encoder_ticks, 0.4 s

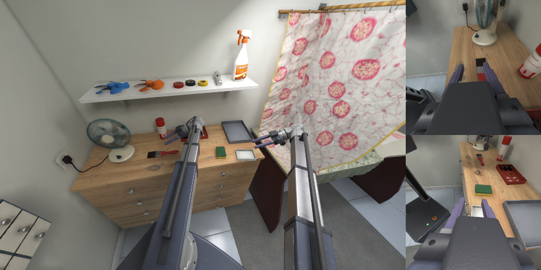R joints -7 191 191 59 -112 -103, 713 108 1013, -48 74 -47, 84 54 0, 40. L joints 27 98 98 -60 -104 98, 438 594 1009, -60 64 -49, 73 69 0, 47. Torso joints 636. Camera 32 48 1597, 64 42 -65, 55 -84 0
1964,191,191,2722,773,880,40,2357,98,98,1367,864,3165,47,636

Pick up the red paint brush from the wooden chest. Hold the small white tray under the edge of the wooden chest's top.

1964,191,191,2723,772,880,40,2357,98,98,1367,864,3165,47,589
